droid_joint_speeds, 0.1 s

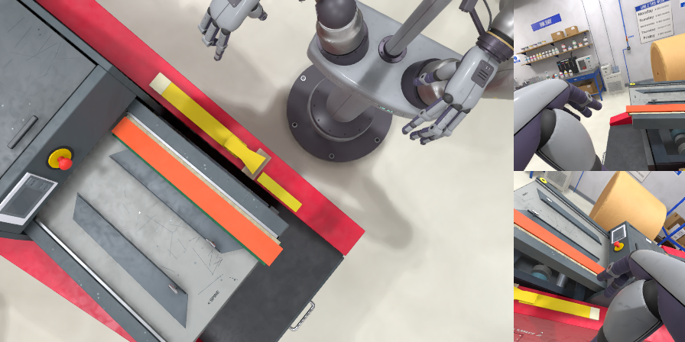R joints -36 -18 97 -47 89 49, 306 -349 1256, 0 0 -100, 91 -41 0, 101, tips 16 -12 136, 28 115 137, 6 95 138, -16 101 136. L joints -84 -12 121 -63 78 107, 271 42 1275, 41 -32 -86, -91 -20 -36, 106, tips 17 12 136, 28 -115 137, 6 -116 138, -18 -116 134. Camera 580 -147 2075, -5 -4 -100, -48 88 -1

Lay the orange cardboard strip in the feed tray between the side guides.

[0.00, 0.00, 0.00, 0.00, 0.00, 0.00, 0.30, 0.000, 0.000, 0.000, 0.000, 0.000, 0.000, 0.000, -0.094, -0.153, 0.002, -0.117, -0.184, 0.00, 0.00, 0.00, 0.00, 0.00, 0.00, 0.00, 0.000, 0.000, 0.000, 0.000, 0.000, 0.000, 0.000, 0.000, 0.000, 0.000, 0.000, 0.000]
